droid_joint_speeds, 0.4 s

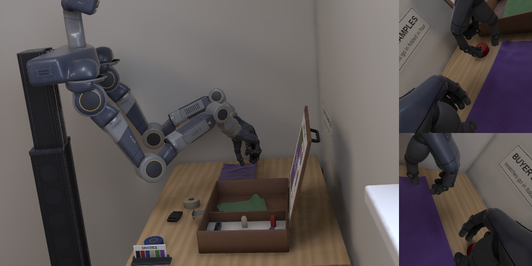R joints -12 36 -12 78 9 -75 -3, 580 -6 93, 0 0 -100, 89 45 0, 27, tips 15 26 124, 24 68 125, 6 68 125, -10 40 66, -21 39 60. L joints 9 35 -9 77 29 -82 -42, 584 146 86, 3 4 -100, -71 71 1, 26, tips 15 -26 125, 21 -67 125, 4 -67 125, -13 -68 121, -27 -70 109. Torso joints 603. Base. Camera 374 -1828 696, 2 97 -25, 99 -5 -10

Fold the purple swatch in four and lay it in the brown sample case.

[0.02, 0.14, -0.02, -0.19, 0.37, 0.00, -0.50, 0.72, 0.000, 0.000, 0.000, 0.000, 0.000, 0.000, 0.000, 0.000, 0.000, 0.000, 0.000, 0.000, 0.000, 0.000, 0.000, 0.05, 0.02, -0.07, 0.03, 0.44, -0.48, -0.67, 0.73, 0.000, 0.000, 0.000, 0.000, 0.000, 0.000, 0.000, 0.000, 0.000, 0.000, 0.000, 0.000, 0.000, 0.000, 0.000, 0.000, 0.000, 0.000, 0.000]
